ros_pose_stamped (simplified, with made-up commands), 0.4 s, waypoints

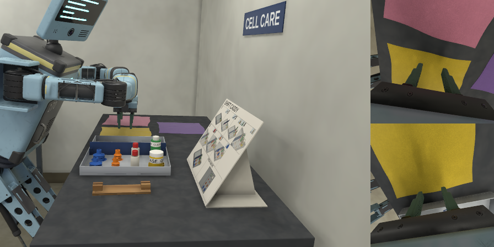R 401 116 67, 0 0 -100, 100 6 0, 45. L 389 327 66, 0 0 -100, 100 5 0, 48. Base. Camera 571 -1493 462, 7 97 -22, 100 -6 5
right_pose: {position: {x: 0.4013, y: 0.1165, z: 0.0672}, orientation: {x: -0.686, y: -0.727, z: -0.001, w: 0.001}}
right_gripper: {position: 0.0449}
left_pose: {position: {x: 0.3893, y: 0.3269, z: 0.0664}, orientation: {x: 0.689, y: 0.724, z: -0.002, w: 0.000}}
left_gripper: {position: 0.0480}
base: {forward: 0.0000, left: 0.0000, turn_left: 0.000}

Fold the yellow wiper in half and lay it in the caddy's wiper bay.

right_pose: {position: {x: 0.3999, y: 0.1171, z: 0.0147}, orientation: {x: -0.686, y: -0.727, z: -0.001, w: 0.001}}
left_pose: {position: {x: 0.3866, y: 0.3274, z: 0.0133}, orientation: {x: 0.689, y: 0.724, z: -0.003, w: 0.000}}
base: {forward: 0.0000, left: -0.0002, turn_left: 0.000}
